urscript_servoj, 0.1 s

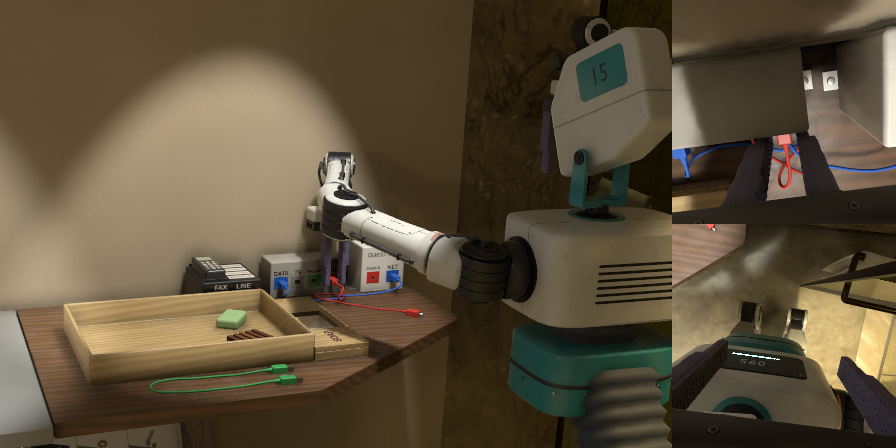R joints 154 18 -85 84 154 -114 84, 215 -50 359, 0 0 -100, 0 -100 0, 128. L joints 100 34 -90 55 94 -99 25, 596 304 43, 0 0 -100, 5 -100 0, 27. Torso joints 203. Base. Camera -1368 1054 642, 91 -35 -22, -35 -94 4
servoj([2.6965, 0.3059, -1.4841, 1.4599, 2.6828, -1.9830, 1.4668]) # right
rq_move(0) # right
servoj([1.7439, 0.5855, -1.5778, 0.9654, 1.6395, -1.7306, 0.4391]) # left
rq_move(202) # left
set_torso([0.203])
set_base([0.000, 0.000, 0.0000])

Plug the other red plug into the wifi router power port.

servoj([2.6969, 0.3066, -1.4838, 1.4608, 2.6832, -1.9827, 1.4674]) # right
servoj([1.7548, 0.5849, -1.5728, 0.9655, 1.6407, -1.7444, 0.4232]) # left
set_base([0.000, 0.000, -0.0002])
